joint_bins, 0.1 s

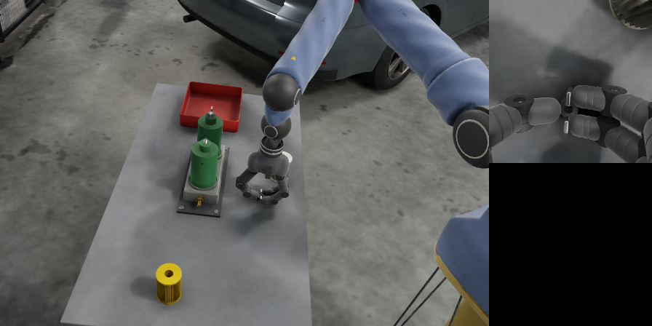R joints -3 106 -16 134 -65 -2 -23, 427 -553 5, 1 -1 -100, -90 43 -1, 8, tips 0 -21 159, 15 10 160, -15 9 160. Torso joints 597. Base. Camera 926 240 928, -36 -67 -65, -91 39 10

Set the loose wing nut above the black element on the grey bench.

129 129 128 128 128 129 128 20 128 127 128 128 129 128 128 129 128 128 128 128 128
